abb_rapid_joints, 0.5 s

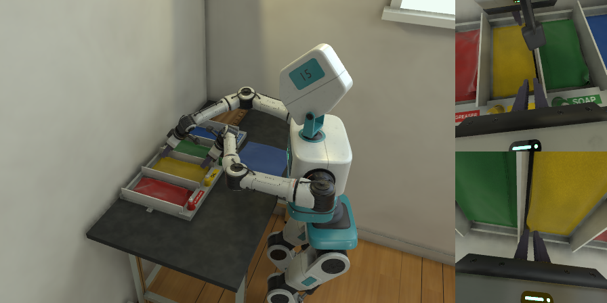R joints 96 28 -111 64 73 -59 -118, 721 -275 870, 52 -18 -84, 31 95 -1, 13. L joints 86 -15 -92 69 58 -74 72, 515 -207 871, 48 -20 -85, -31 -95 5, 13. Torso joints 301. Base. Camera 303 1263 2058, 5 -80 -60, -100 -8 1
T_ROB_R: MoveAbsJ [96.5,28.4,-110.7,64.0,72.9,-58.8,-117.6], vmax, fine, tool0;
T_ROB_R: g_MoveTo 12.6;
T_ROB_L: MoveAbsJ [85.9,-15.1,-91.6,69.4,58.0,-74.3,72.0], vmax, fine, tool0;
T_ROB_L: g_MoveTo 13.0;
Set_torso [300.7];
Set_base [0.0,0.0,0.0];

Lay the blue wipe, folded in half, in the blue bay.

T_ROB_R: MoveAbsJ [100.8,28.0,-109.9,64.9,76.0,-62.6,-118.9], vmax, fine, tool0;
T_ROB_R: g_MoveTo 15.6;
T_ROB_L: MoveAbsJ [89.8,-13.8,-87.9,71.9,61.0,-79.0,70.6], vmax, fine, tool0;
T_ROB_L: g_MoveTo 15.9;
Set_torso [303.6];
Set_base [0.0,-0.1,0.0];
